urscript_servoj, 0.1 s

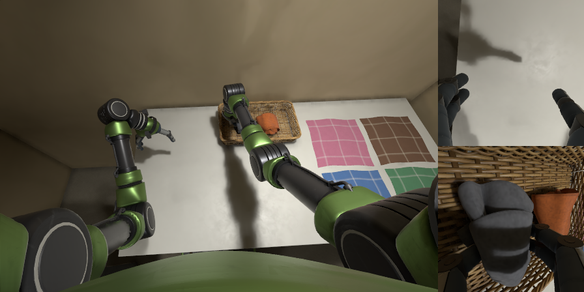R joints -13 34 52 5 -85 103, 650 -161 847, 0 -57 -82, 0 -82 57, 28, tips 0 -23 145, 12 21 146, -12 21 146. L joints 12 9 107 44 -111 106, 507 239 947, 0 0 -100, 17 -98 0, 116, tips 0 67 145, 12 -66 147, -12 -66 147. Torso joints 677. Base. Head -3 62. Camera 99 -3 1663, 47 -2 -88, -5 -100 0
servoj([-0.2241, 0.5972, 0.9140, 0.0860, -1.4887, 1.7897]) # right
rq_move(199) # right
set_thumb([0.000, -0.023, 0.145]) # right
set_index([0.012, 0.021, 0.146]) # right
set_middle([-0.012, 0.021, 0.146]) # right
servoj([0.2099, 0.1614, 1.8670, 0.7618, -1.9381, 1.8532]) # left
rq_move(20) # left
set_thumb([0.000, 0.067, 0.145]) # left
set_index([0.012, -0.066, 0.147]) # left
set_middle([-0.012, -0.066, 0.147]) # left
set_torso([0.677])
set_base([0.000, 0.000, 0.0000])
set_head([-0.0523, 1.0822])

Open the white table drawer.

servoj([-0.1946, 0.5837, 0.9586, 0.2070, -1.5025, 1.7563]) # right
rq_move(185) # right
set_thumb([0.000, -0.027, 0.145]) # right
set_index([0.012, 0.026, 0.146]) # right
set_middle([-0.012, 0.026, 0.146]) # right
rq_move(21) # left
set_thumb([0.000, 0.067, 0.146]) # left
set_base([0.000, 0.000, -0.0001])
